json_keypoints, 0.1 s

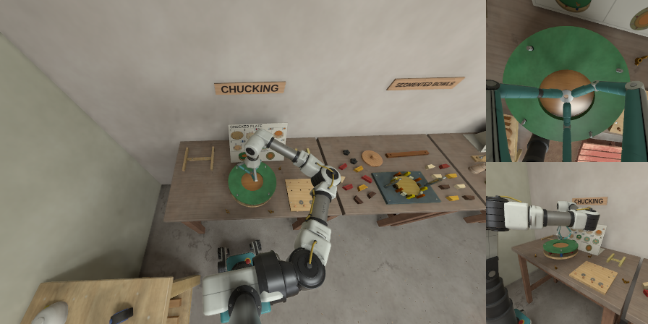R 534 -148 110, -1 0 -100, -42 -91 0, 19, tips 0 -15 166, 14 8 166, -14 8 166. Base. Head -10 58. Camera 90 -20 1007, 52 -9 -85, -17 -98 0
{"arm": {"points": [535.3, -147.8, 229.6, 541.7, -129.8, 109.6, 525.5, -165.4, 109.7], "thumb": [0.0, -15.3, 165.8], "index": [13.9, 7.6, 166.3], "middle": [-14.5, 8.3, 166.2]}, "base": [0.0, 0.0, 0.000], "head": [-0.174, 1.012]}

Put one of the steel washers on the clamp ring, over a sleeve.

{"arm": {"points": [582.5, -90.9, 236.8, 586.9, -79.5, 116.8, 576.8, -101.6, 116.8], "thumb": [0.0, -10.3, 163.5], "index": [6.9, 3.7, 162.5], "middle": [-7.5, 4.4, 162.4]}, "base": [-0.1, 0.1, 0.000], "head": [-0.173, 1.012]}
